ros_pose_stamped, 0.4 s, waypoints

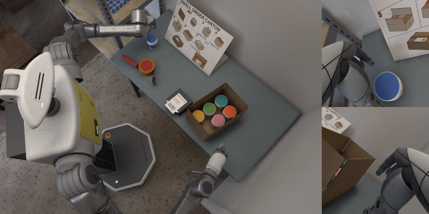R 626 -233 200, 40 34 -85, 65 55 52, 52, tips 11 4 134, 16 98 136, 7 47 80, -11 43 71. L 475 591 144, -10 -14 -98, -62 -77 17, 65, tips 10 4 134, 17 -107 136, 7 -47 80, -11 -43 71. Base. Camera 389 -329 1374, 1 32 -95, 96 -25 -7
right_pose: {position: {x: 0.6257, y: -0.2325, z: 0.2001}, orientation: {x: 0.405, y: 0.873, z: 0.247, w: 0.114}}
right_gripper: {position: 0.0524}
right_thumb: {thumb_x: 0.0110, thumb_y: 0.0040, thumb_z: 0.1338}
right_index: {index_x: 0.0158, index_y: 0.0983, index_z: 0.1356}
right_middle: {middle_x: 0.0068, middle_y: 0.0468, middle_z: 0.0798}
right_ring: {ring_x: -0.0106, ring_y: 0.0431, ring_z: 0.0714}
left_pose: {position: {x: 0.4746, y: 0.5915, z: 0.1435}, orientation: {x: 0.940, y: -0.330, z: -0.021, w: 0.084}}
left_gripper: {position: 0.0654}
left_thumb: {thumb_x: 0.0096, thumb_y: 0.0045, thumb_z: 0.1337}
left_index: {index_x: 0.0166, index_y: -0.1068, index_z: 0.1357}
left_middle: {middle_x: 0.0069, middle_y: -0.0474, middle_z: 0.0804}
left_ring: {ring_x: -0.0107, ring_y: -0.0434, ring_z: 0.0713}
base: {forward: 0.0000, left: 0.0000, turn_left: 0.000}

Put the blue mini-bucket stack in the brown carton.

right_pose: {position: {x: 0.6257, y: -0.2325, z: 0.2002}, orientation: {x: 0.405, y: 0.873, z: 0.248, w: 0.114}}
right_gripper: {position: 0.0521}
right_thumb: {thumb_x: 0.0112, thumb_y: 0.0043, thumb_z: 0.1338}
right_middle: {middle_x: 0.0068, middle_y: 0.0468, middle_z: 0.0792}
right_ring: {ring_x: -0.0106, ring_y: 0.0436, ring_z: 0.0706}
left_pose: {position: {x: 0.4737, y: 0.5917, z: 0.0735}, orientation: {x: 0.940, y: -0.330, z: -0.021, w: 0.084}}
left_gripper: {position: 0.0653}
left_thumb: {thumb_x: 0.0099, thumb_y: 0.0043, thumb_z: 0.1338}
left_middle: {middle_x: 0.0070, middle_y: -0.0474, middle_z: 0.0801}
left_ring: {ring_x: -0.0107, ring_y: -0.0435, ring_z: 0.0705}
base: {forward: -0.0001, left: -0.0001, turn_left: 0.000}
